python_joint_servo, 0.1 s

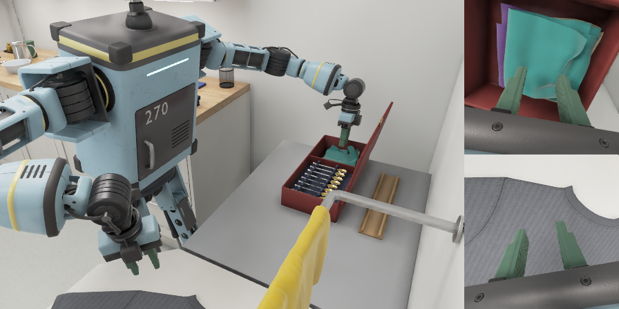R joints 106 87 -113 127 90 -69 83, 305 -367 172, 1 21 -98, 71 69 15, 34. L joints 72 59 -73 59 92 -78 -4, 486 522 96, -1 -17 -98, 0 98 -17, 36. Torso joints 511. Base. Camera 748 -717 750, -46 73 -50, 86 52 -2
right.servo_j([1.856, 1.517, -1.966, 2.214, 1.570, -1.210, 1.456])
right.gripper.move(0.034)
left.servo_j([1.264, 1.030, -1.281, 1.029, 1.607, -1.363, -0.062])
left.gripper.move(0.036)
torso.move(0.511)
base.move(0.000, 0.000, 0.000)

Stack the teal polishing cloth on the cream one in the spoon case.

left.servo_j([1.283, 1.052, -1.299, 1.125, 1.547, -1.373, 0.032])
